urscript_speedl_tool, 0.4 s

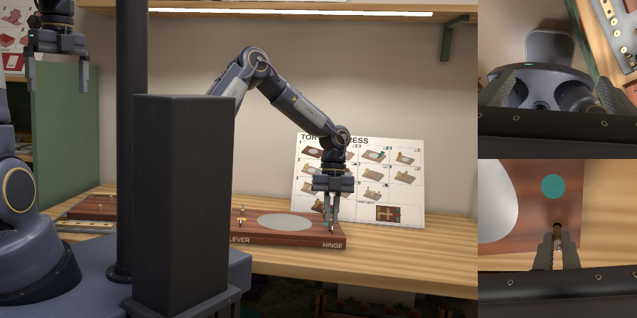R 271 364 1178, -2 97 -25, 100 0 -6, 10. L -403 32 1007, 0 100 0, 64 0 77, 110. Base. Camera 436, 1 17 98, 100 -4 0

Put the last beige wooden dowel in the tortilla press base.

speedl(in_tool([0.012, 0.000, 0.039, 0.00, 0.00, 0.00]), a=5) # right
rq_move(254) # right
speedl(in_tool([0.000, 0.000, 0.000, 0.00, 0.00, 0.00]), a=5) # left
rq_move(0) # left
set_base([0.000, 0.000, 0.000])
